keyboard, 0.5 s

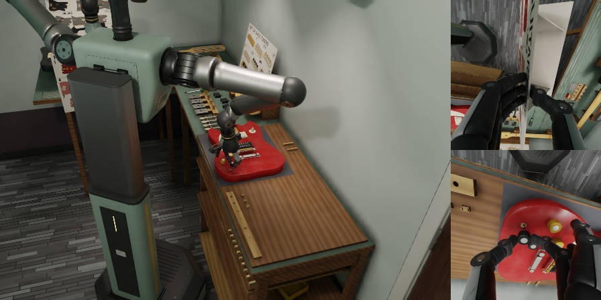R 52 1028 1338, 13 98 12, -59 -2 81, 19, tips 0 -22 145, 23 80 144, 0 15 146, -23 80 144. L -598 721 1794, -3 100 7, -42 -8 91, 0, tips 0 9 144, 23 -6 146, 0 -6 146, -23 -6 145. Base. Camera 1122, 1 59 81, 100 -2 0

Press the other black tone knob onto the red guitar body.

R> a8 f4 s6 x15
